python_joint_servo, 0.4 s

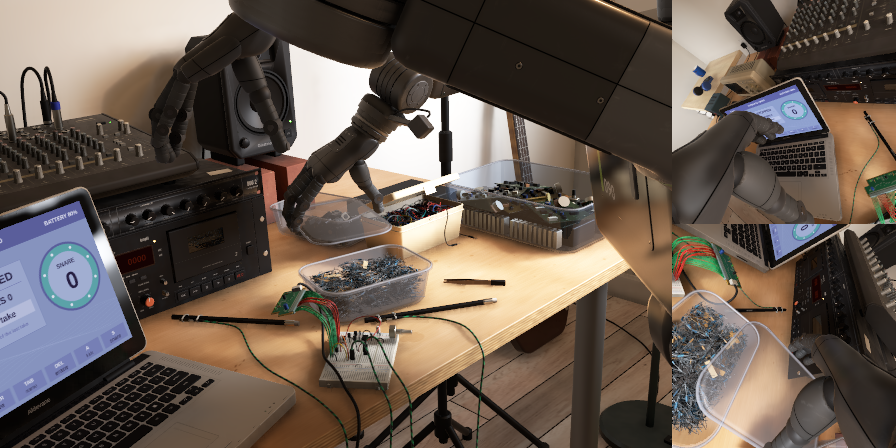R joints 66 90 -59 134 64 -57 21, 415 -337 102, 9 -19 -98, 90 44 0, 96, tips 14 -23 117, 21 116 118, 4 115 120, -13 112 119, -28 108 100. L joints 126 11 -89 94 79 -90 84, 502 -52 286, 0 0 -100, -100 0 0, 96, tips 15 12 123, 21 -106 124, 4 -106 125, -13 -107 122, -28 -104 102. Torso joints 179. Camera 324 667 442, 9 -94 -33, -100 -7 -7
right.servo_j([1.146, 1.574, -1.024, 2.336, 1.117, -0.993, 0.373])
right.gripper.move(0.096)
right.move_thumb(0.014, -0.023, 0.117)
right.move_index(0.021, 0.116, 0.118)
right.move_middle(0.004, 0.115, 0.120)
right.move_ring(-0.013, 0.112, 0.119)
right.move_little(-0.028, 0.108, 0.100)
left.servo_j([2.193, 0.184, -1.550, 1.644, 1.382, -1.571, 1.458])
left.gripper.move(0.096)
left.move_thumb(0.015, 0.012, 0.123)
left.move_index(0.021, -0.106, 0.124)
left.move_middle(0.004, -0.106, 0.125)
left.move_ring(-0.013, -0.107, 0.122)
left.move_little(-0.028, -0.104, 0.102)
torso.move(0.179)

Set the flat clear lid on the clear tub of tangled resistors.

right.servo_j([1.158, 1.387, -1.008, 2.438, 0.871, -1.361, 0.846])
right.move_index(0.021, 0.113, 0.119)
